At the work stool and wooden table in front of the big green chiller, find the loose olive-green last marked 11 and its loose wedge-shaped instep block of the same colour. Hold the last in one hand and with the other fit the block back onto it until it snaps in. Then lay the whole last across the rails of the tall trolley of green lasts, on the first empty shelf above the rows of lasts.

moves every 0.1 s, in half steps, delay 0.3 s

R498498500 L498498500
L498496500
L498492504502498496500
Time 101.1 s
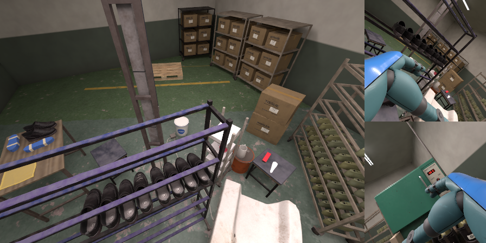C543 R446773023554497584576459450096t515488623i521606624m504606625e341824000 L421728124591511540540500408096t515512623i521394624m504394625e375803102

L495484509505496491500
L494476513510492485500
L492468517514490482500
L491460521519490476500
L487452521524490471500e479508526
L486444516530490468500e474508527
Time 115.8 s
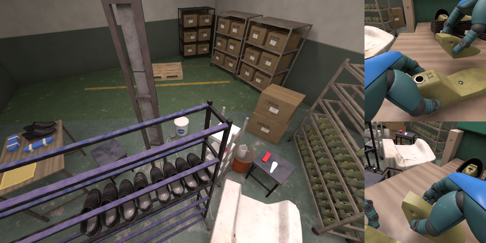C543 R457817092479586547592500540038t515521624i521572625m504577625e418776000 L432828105524579443408500460045t516482624i521423625m504421625e316797143

R429500485495502491500
R415504483493502489500
R433518492
R460532501499500496500
R479532507e491514509
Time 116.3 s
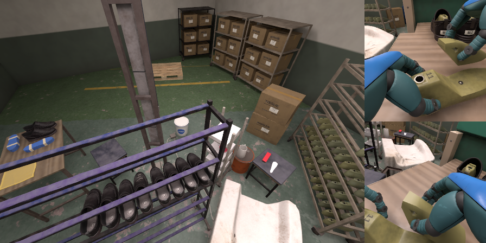C543 R446818090484588545592497539038t515521624i521572625m504577625e416781000 L432828105524579443408500460045t516482624i521423625m504421625e316797143

R489522507
R496510501
R498502498
hold
hold
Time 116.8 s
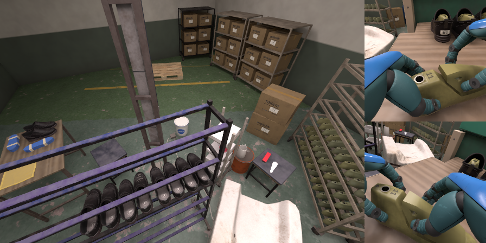C543 R439825091487589544592494539038t515521624i521572625m504576625e413785000 L432828106525579443408500460045t516481624i520423625m504421625e316797143

R500500498t503536487i499474492m500491498
R500504500t503538485i499473491
R498510500t503540484i500471490m500488497
R498514498498500500500
R498518500
R498522500
R498528500
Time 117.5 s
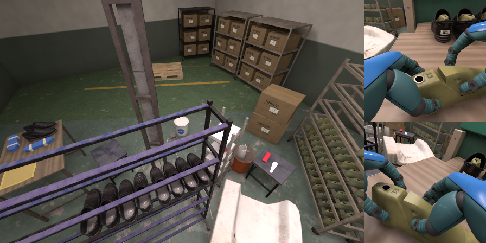C543 R439825091487589544592494539037t516522624i522572625m504576624e413785000 L432828106525579444409500459045t516481624i520423625m504421625e316797143

R498532500
R496536500
R496540500
R496544500
R498548500
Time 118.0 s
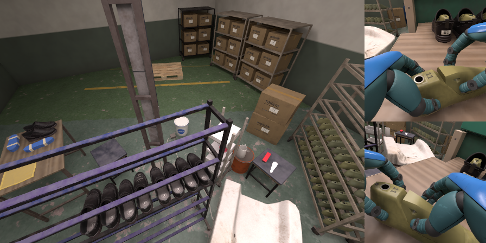C543 R439826091487589544592494539037t517522624i523572626m505576624e413785000 L432828106525579444409500459044t515481624i520423625m504421625e316797143

R502500500500500500500 L502500500500500500500
hold
hold
hold
hold
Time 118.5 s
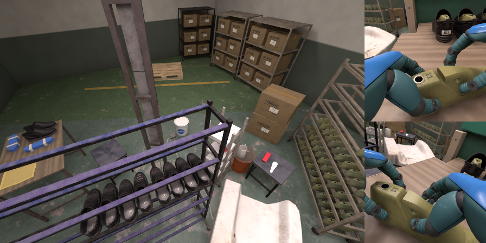C543 R439825091487589544592494540036t517522624i523571625m504575625e413786000 L432828106526579444409500459045t516481624i520423625m504421625e316797143

hold
R498496498
R498492498t504540485
R498490498500500500500
Lt502462487m499514497
hold
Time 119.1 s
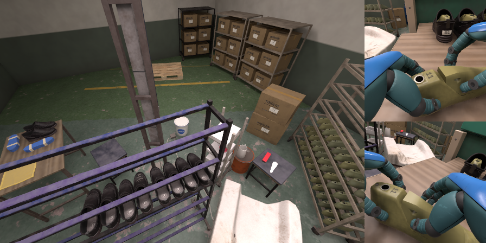C543 R439825092487589544592494539036t516522624i523571626m504576625e413785000 L432828106525579444409500459045t516481624i520423625m504421625e316797143

hold
hold
hold
hold
R498496500500494500500 L500500500
R498496498500490502500
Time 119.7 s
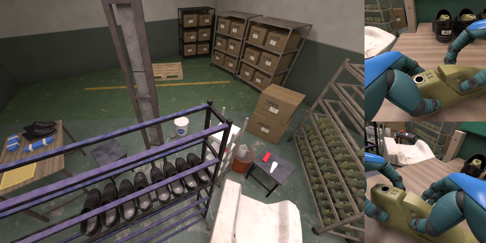C543 R439824092487589544592494539036t516522624i524571625m504576625e413785000 L432828106525579444409500459045t516482624i520423625m503421625e316797143

R498496498502488502500
R498496498502488502500
hold
hold
hold
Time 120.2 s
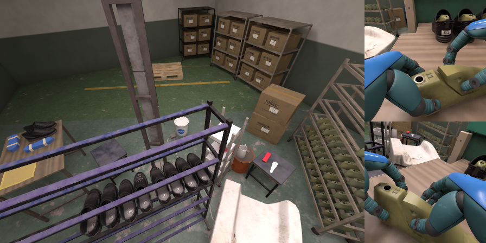C543 R438824092482588544588495547036t516522624i524571625m504576625e414784000 L432828106525579444409500459045t516482624i520423625m503421625e316797143

R498498500
R498504500
R498508500 Lt501461487
R498510500t506540484m500487496
R498514502
R496518501
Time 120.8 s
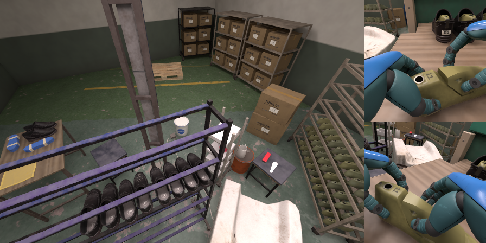C543 R439825092481588544588495547036t516522624i524571625m504576625e414784000 L432828106525579444409500459045t515482624i520423625m503421625e316797143

R496522500e498504504
R496526500
R496530500t502540484m501488497
R496534500
R496540500
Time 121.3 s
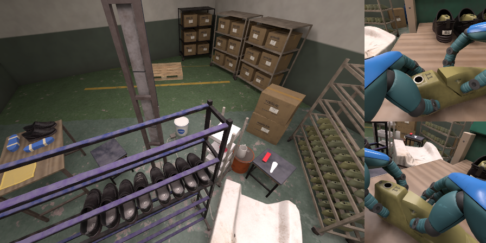C543 R439825092482588545588494548036t518522624i524571625m504575624e414783000 L432828107525579444409500459045t514481624i520423625m503421625e316797143

R496544501
R496548501
R502502502500500500500 L502502502500500500500
hold
R502504502
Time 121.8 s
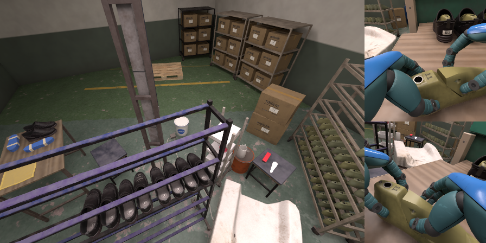C543 R439826092482587546588493548036t518521624i524571625m505575624e414784000 L432828107525579445409500458045t514481624i520423625m503421625e316797143

hold
hold
hold
R498504498
R498498498
R498492498
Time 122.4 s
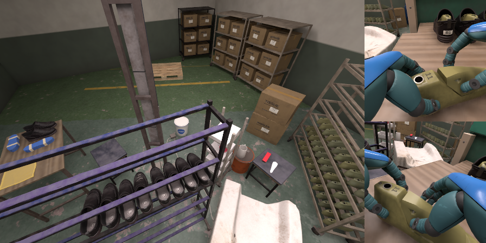C543 R439825093482587546588494548036t518522624i524571626m505575625e414784000 L432828107526579445409500458045t514482624i520423625m503421625e316797143

hold
hold
hold
R498496498500498504500
R498496498497498506500
R498496500497498508500t505540484
